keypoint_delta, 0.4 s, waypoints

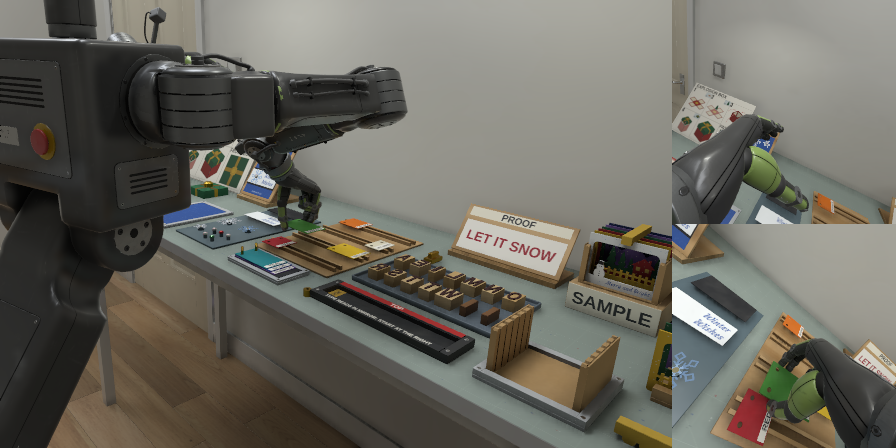R -77 352 1151, 1 100 1, 72 -2 70, 52, tips 16 12 125, 24 80 126, 7 79 125, -10 41 58, -22 41 52. L -261 54 1263, 86 51 8, -6 26 -96, 96, tips 15 12 123, 21 -106 124, 4 -106 125, -13 -107 122, -28 -104 102. Base. Camera 1229, 1 30 96, 100 -4 0

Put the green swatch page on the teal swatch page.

R442500421510499510489500489t500508500i500497500m500496499r501499500l500500500 L500500500501500500501500500 B500500500
